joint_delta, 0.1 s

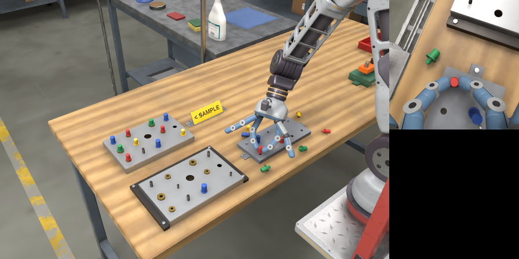R joints -1 17 135 44 50 -57, 611 139 54, -21 53 -82, 93 37 0, 126, tips 18 -99 131, 18 105 127, -18 12 147, -18 -12 147. Torso joints 383. Camera 73 761 757, 64 -46 -62, -59 -80 -2

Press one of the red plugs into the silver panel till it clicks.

R451470498521474556500t500500500i500501499m500488495r500512495
